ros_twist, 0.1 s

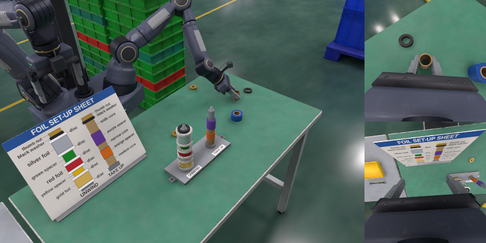R 372 -245 1215, 0 0 -100, 0 100 0, 110. L 467 529 825, 52 48 -71, 68 -74 0, 30. Base. Camera 1154 -540 1699, -55 54 -64, 73 68 -4

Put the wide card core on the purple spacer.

right_twist: {linear: {x: 0.000, y: 0.000, z: 0.000}, angular: {x: 0.00, y: 0.00, z: 0.00}}
right_gripper: {position: 0.110}
left_twist: {linear: {x: 0.005, y: -0.014, z: 0.039}, angular: {x: 0.00, y: 0.00, z: -0.04}}
left_gripper: {position: 0.028}
cmd_vel: {linear: {x: 0.000, y: 0.000}, angular: {z: 0.00}}
